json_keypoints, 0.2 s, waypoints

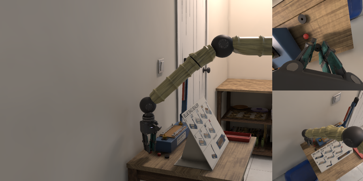R 911 -535 51, -1 0 -100, 99 14 -1, 20. Base. Camera 1432 1054 691, -27 -94 -19, -96 28 -3
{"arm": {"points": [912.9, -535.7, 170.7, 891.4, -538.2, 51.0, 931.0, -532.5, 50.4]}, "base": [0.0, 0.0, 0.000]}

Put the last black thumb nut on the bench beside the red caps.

{"arm": {"points": [917.7, -534.5, 149.8, 899.4, -533.4, 29.8, 935.5, -535.5, 29.7]}}
